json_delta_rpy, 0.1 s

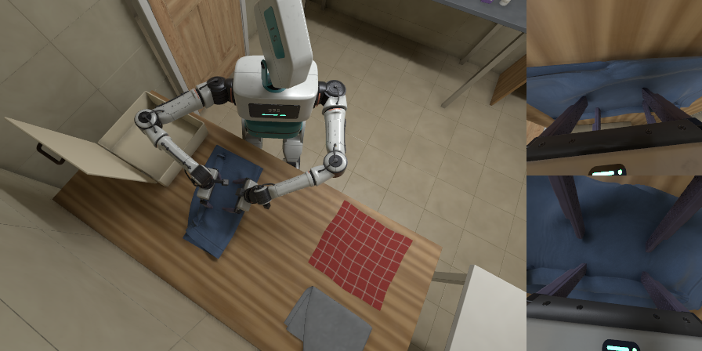R 428 -266 19, 0 0 -100, 98 -21 0, 128. L 436 -189 21, -17 -62 -76, 97 -26 0, 128. Base. Camera 714 0 1119, -33 -3 -94, -6 100 -1

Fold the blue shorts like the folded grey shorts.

{"right": {"position": {"x": -1.4, "y": -5.7, "z": 0.2}}}
